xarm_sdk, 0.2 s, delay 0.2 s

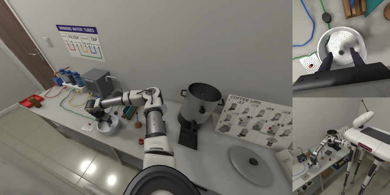R 547 457 77, 22 0 -98, -2 -100 0, 55. Base. Camera 248 29 715, 69 26 -68, 35 -94 0
arm.set_servo_cartesian([547.4, 456.9, 77.1, -179.7, -12.5, -1.1])
arm.set_gripper_position(425)
base.move(0.0, 0.0, 0.0)

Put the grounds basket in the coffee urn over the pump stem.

arm.set_servo_cartesian([547.5, 456.5, 45.3, -179.6, -12.5, -1.1])
